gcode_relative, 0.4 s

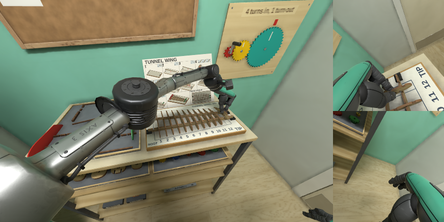R 301 -433 711, 0 0 -100, 100 0 0, 96, tips 15 -12 123, 21 106 124, 4 106 125, -13 107 122, -28 104 102. L 643 -125 923, -12 -7 -99, -52 86 0, 0, tips 15 -38 125, 17 -52 126, 7 -44 65, -10 -42 57, -22 -41 52. Base. Head 15 30. Camera 155 23 1279, 74 23 -63, 26 -96 -4

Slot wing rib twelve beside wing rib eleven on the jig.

T2 G91 G1 X-2.2 Y-0.6 Z-8.0 A2.0 B-4.1 C-0.2 S0.0
